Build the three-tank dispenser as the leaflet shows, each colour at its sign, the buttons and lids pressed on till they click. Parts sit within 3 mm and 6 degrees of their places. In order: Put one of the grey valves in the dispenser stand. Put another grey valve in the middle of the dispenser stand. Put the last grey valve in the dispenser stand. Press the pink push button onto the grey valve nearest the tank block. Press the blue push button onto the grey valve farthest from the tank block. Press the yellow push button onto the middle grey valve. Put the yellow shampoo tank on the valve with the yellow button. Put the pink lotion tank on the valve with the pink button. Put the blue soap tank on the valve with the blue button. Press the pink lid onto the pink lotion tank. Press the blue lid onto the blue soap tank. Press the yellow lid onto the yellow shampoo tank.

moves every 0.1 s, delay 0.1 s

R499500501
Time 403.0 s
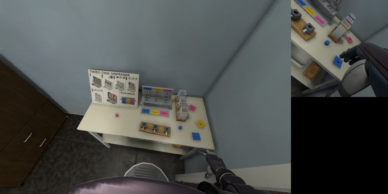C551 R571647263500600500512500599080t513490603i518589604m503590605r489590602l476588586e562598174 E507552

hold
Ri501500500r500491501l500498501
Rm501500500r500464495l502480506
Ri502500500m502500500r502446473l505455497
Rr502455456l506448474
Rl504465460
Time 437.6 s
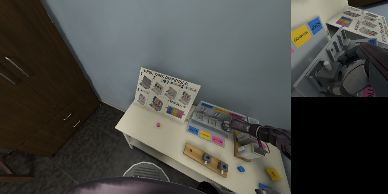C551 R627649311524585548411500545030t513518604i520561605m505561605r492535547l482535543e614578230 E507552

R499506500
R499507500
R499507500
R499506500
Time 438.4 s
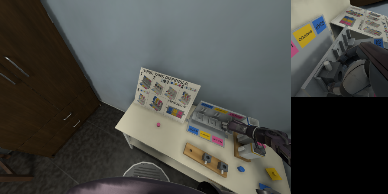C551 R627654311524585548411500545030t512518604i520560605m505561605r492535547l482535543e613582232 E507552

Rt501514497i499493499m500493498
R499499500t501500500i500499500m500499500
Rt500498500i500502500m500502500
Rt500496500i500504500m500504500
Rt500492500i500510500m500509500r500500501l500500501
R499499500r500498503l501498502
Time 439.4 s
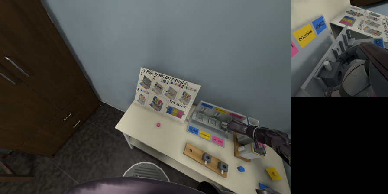C551 R627654311524585547411500545048t512509605i520569606m505570606r492534552l482533546e613581231 E507552

hold
Rl500500502
Rr500500502
hold
R498495499l500500501
R497487498r500500501l501499501
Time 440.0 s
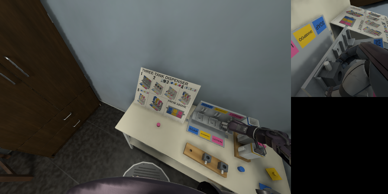C551 R627653311524585547411500545047t512509605i520569606m505569606r492534554l482533549e613581231 E507552

R497479495499500500500
R495475491498500501500
R491479480496499503500
R484489465493498505500
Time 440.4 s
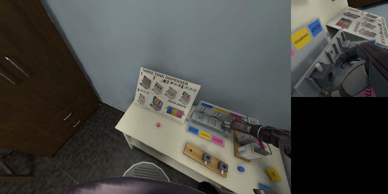C551 R626646309524585546411501545047t512509605i520569606m505569606r492534555l483532550e616573228 E507552

R479499457492498506500
R479506458494499505500
R481511459495500504500
R483513456496501502500
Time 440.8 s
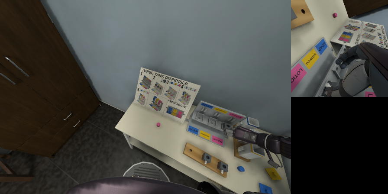C551 R618645294517591539410498543047t512509605i520569606m505569606r492534555l483532550e619554229 E507552

R482515451497502501500
R482517449499503500500
R483520451500504499500
R486520459501504498500
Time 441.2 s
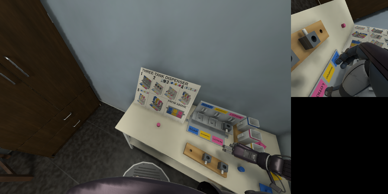C551 R612651274516592535411498546047t512509605i520569606m505569606r492534555l483532550e619548229 E507552

R489519470501505497500
R494512483
R497504494500501498500
R499500500500500499500
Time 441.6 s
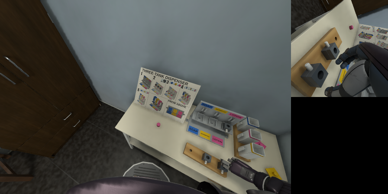C551 R608659261521591535414500551047t512509605i520569606m505569606r492534555l483532550e618552226 E507552

hold
R499501501
R498507501
R498514502
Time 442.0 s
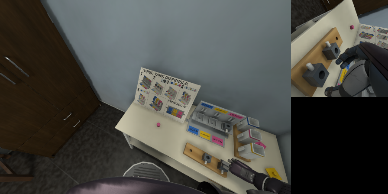C551 R608659261522591535414501551047t512509605i520569606m505569606r492534555l483532550e618552226 E507552

R499518502
R499518501500501500500
R499515501
R499512501
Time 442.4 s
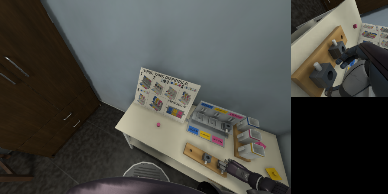C551 R607666262522591535414501551047t512509605i520569606m505569606r492534555l483532550e618560224 E507552

R499508500
R499505500500500500500
hold
hold
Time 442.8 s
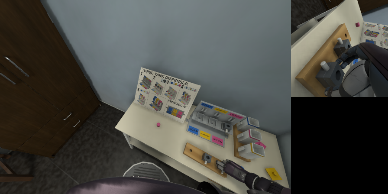C551 R608670262522591535414500552047t512509605i520569606m505569606r492534555l483532550e617564223 E507552

R499500500
hold
Rt500505500i500496500m500494500
hold
Ri500495500m500494500
Rt500504500i500495500m500494500
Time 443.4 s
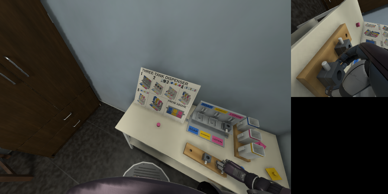C551 R607670262521591535414500552041t513512605i520567606m505565606r492534555l483532550e617564223 E507552

Rt500504500i500494500m500494500
Rt500504500i500494500m500494500
Rt500499500i500494500m500499499
Rt500505499i500497499m500496498
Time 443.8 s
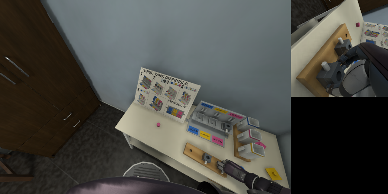C551 R607670262521591535414500552033t513514605i520561606m505560606r492534555l483532550e617564223 E507552

Rt501516497i499493498m500492497r500500498l500500499
Rt502527493i499489497m500487496l500500498
Rt502529491i499487496m500486495r500500497
R498497501i499486496m499485495l501500498
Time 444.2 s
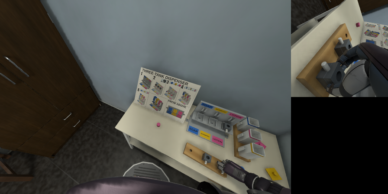C551 R608670262521591535414500552031t513516605i520559605m505559605r492534554l482532549e617564223 E507552

R498494501r500500498l501500498
R499490500r500500498
R499486500r500500498l500500498
R499483500
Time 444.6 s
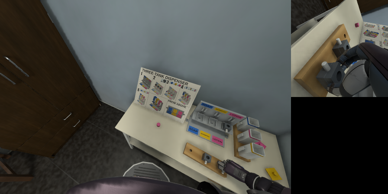C551 R607668262522591535414500552030t513516604i520559605m505559606r492534552l483533547e618562223 E507552

R499483501r499500498l500500498
R499489501
hold
Rr500501498l500501499
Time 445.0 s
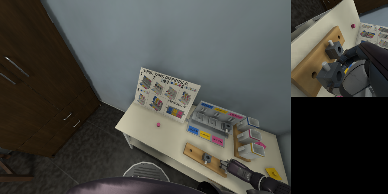C551 R607662262522591535414500552030t513516604i520559605m505559606r492533550l483533545e618556225 E507552

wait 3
Rr500501499l500501499
hold
hold
R499494514500498506500
R500488528500496511500
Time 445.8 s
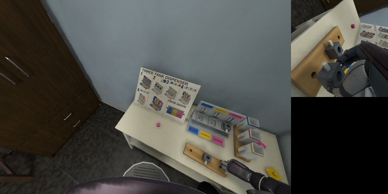C551 R607662262521591535414500551030t513516604i520559605m505559606r492535547l482535543e618556225 E507552

R500485542499496510500
R499485549499497507500
R498483554500498504500
R497481555500498501500
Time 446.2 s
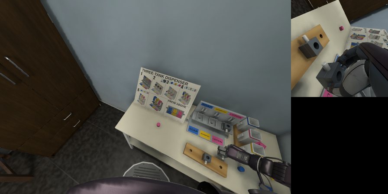C551 R607656280507593536412489547030t513516604i520559605m505559606r492535547l482535543e618558226 E507552

R496480554500498498500
R496479553501499496500
R498481553501499494500
R500485552501499492500
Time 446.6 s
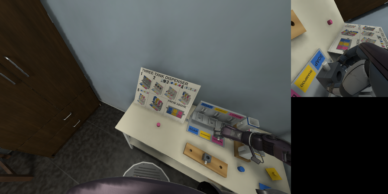C551 R606648302509593537411491545030t513516604i520559605m505559606r492535547l482535543e618564228 E507552

R502495544501500491500
R504504533501500492500
R502505517500500495500
R500502506
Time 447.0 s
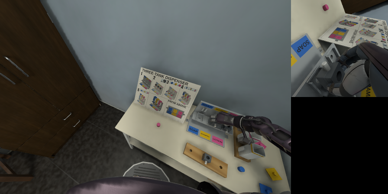C551 R608647318518591538410500544030t513516604i520559605m505559606r492535547l482535543e616572236 E507552

hold
hold
R499499499
hold
R499499499
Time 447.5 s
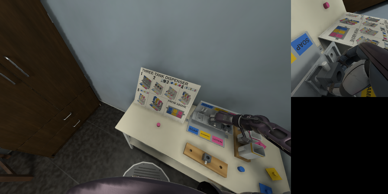C551 R608647319519591537410501544030t513516604i520559605m505559606r492535547l482535543e615573238 E507552

hold
R499499499
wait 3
R500501502
R501503504501500500500
R501504505
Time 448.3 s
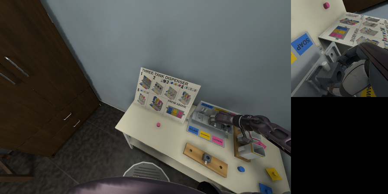C551 R609647319519591537410501544030t513516604i520559605m505559606r492535547l482535543e616573237 E507552

R501504504
R500504503
R500504501
R499505500
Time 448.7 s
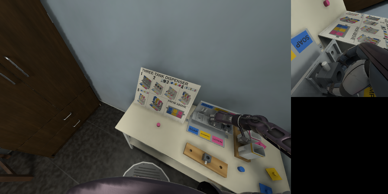C551 R609649320519590538410500544030t513516604i520559605m505559606r492535547l482535543e615576239 E507552

R499505499
R499506500
R499507500
R498507500
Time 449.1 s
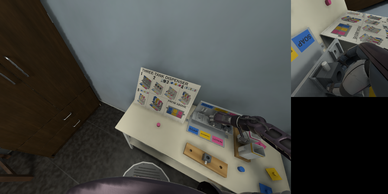C551 R610651320519590538410501544030t513516604i520559605m505559606r492535547l482535543e614577239 E507552

R499506500
hold
hold
R499500499t502521494i498489497m500489496r500501500
